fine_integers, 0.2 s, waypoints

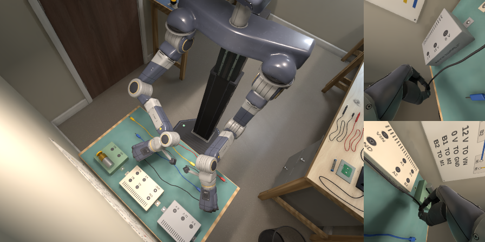R 506 -135 889, -14 -50 -86, 95 -31 2, 2, tips 15 34 124, 16 56 126, 6 45 63, -10 42 57, -22 41 51. L 512 289 889, -13 49 -86, -97 -24 0, 2, tips 15 -34 124, 17 -56 126, 7 -45 63, -10 -41 57, -22 -42 51. Base. Camera 704 167 1819, -45 -22 -87, -56 82 8
50599,-13509,88920,22247,16067,-5960,155,1518,3365,12425,1648,5566,12620,639,4474,6320,-1035,4175,5683,-2170,4100,5128,51168,28865,88912,-21681,16967,5998,154,1502,-3412,12438,1667,-5611,12600,655,-4522,6288,-1017,-4134,5655,-2167,-4152,5099,0,0,0

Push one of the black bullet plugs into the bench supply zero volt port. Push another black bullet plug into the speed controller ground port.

51422,-12560,91969,23939,15484,-4858,11,1678,4404,12121,1800,4535,12179,637,4428,6303,-1059,4195,5671,-2146,4146,5074,52074,28813,91969,-23356,16622,4976,0,1596,-4462,12122,1797,-4517,12266,655,-4527,6260,-1008,-4328,5562,-2114,-4119,5104,6,-1,0
